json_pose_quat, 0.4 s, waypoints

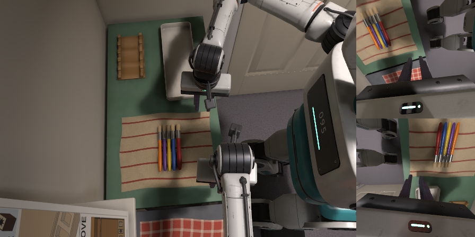R 389 -144 863, 0 0 -100, 100 -4 0, 24. L 345 98 892, 1 0 -100, -100 4 -1, 24. Base. Camera 426 236 1674, 4 -38 -92, -100 -4 -3
{"right": {"position": [0.389, -0.144, 0.863], "rotation": [0.001, 0.723, 0.691, -0.002], "gripper": 0.024}, "left": {"position": [0.345, 0.098, 0.892], "rotation": [0.002, -0.693, 0.721, -0.002], "gripper": 0.024}, "base": [0.000, 0.000, 0.000]}

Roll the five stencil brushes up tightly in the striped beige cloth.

{"right": {"position": [0.370, -0.114, 0.811], "rotation": [0.000, 0.673, 0.740, 0.002]}, "left": {"position": [0.355, 0.029, 0.819], "rotation": [-0.002, -0.739, 0.674, -0.001]}}
